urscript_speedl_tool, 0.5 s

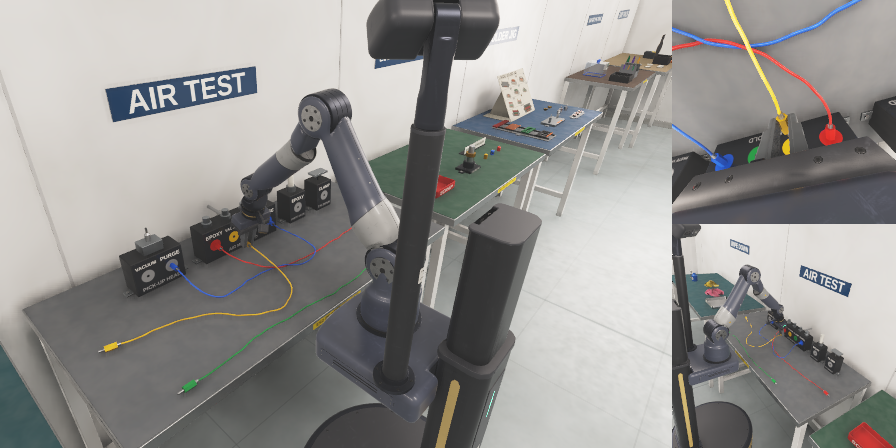R -254 729 1131, -22 95 20, -67 0 -74, 14. Base. Camera 800, 1 50 86, 100 -3 0

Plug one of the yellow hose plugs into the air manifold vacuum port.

speedl(in_tool([-0.027, 0.017, 0.025, 0.00, 0.01, -0.01]), a=5)
rq_move(254)
set_base([0.000, 0.000, 0.000])
